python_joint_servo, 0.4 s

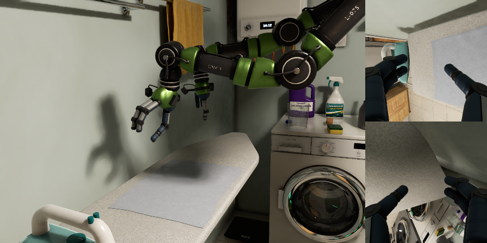R joints -18 56 28 8 -92 75, 731 -63 1066, 21 -46 -86, 52 -70 49, 63, tips 0 -41 146, 12 39 147, -12 39 147. L joints 12 35 70 8 -98 61, 720 401 1089, 33 52 -79, -16 -80 -58, 64, tips 0 41 146, 12 -40 147, -12 -40 147. Torso joints 801. Camera 218 1182 1318, 43 -88 -22, -90 -43 -4
right.servo_j([-0.319, 0.985, 0.487, 0.148, -1.606, 1.306])
right.gripper.move(0.063)
right.move_thumb(0.000, -0.041, 0.146)
right.move_index(0.012, 0.039, 0.147)
right.move_middle(-0.012, 0.039, 0.147)
left.servo_j([0.207, 0.608, 1.224, 0.146, -1.705, 1.058])
left.gripper.move(0.064)
left.move_thumb(0.000, 0.041, 0.146)
left.move_index(0.012, -0.040, 0.147)
left.move_middle(-0.012, -0.040, 0.147)
torso.move(0.801)

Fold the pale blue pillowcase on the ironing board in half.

right.servo_j([-0.392, 0.841, 0.756, 0.146, -1.381, 2.001])
right.gripper.move(0.044)
right.move_thumb(0.000, -0.031, 0.146)
right.move_index(0.012, 0.030, 0.147)
right.move_middle(-0.012, 0.030, 0.147)
left.servo_j([0.332, 0.580, 1.254, 0.225, -1.497, 1.733])
left.gripper.move(0.046)
left.move_thumb(0.000, 0.032, 0.146)
left.move_index(0.012, -0.031, 0.147)
left.move_middle(-0.012, -0.031, 0.147)
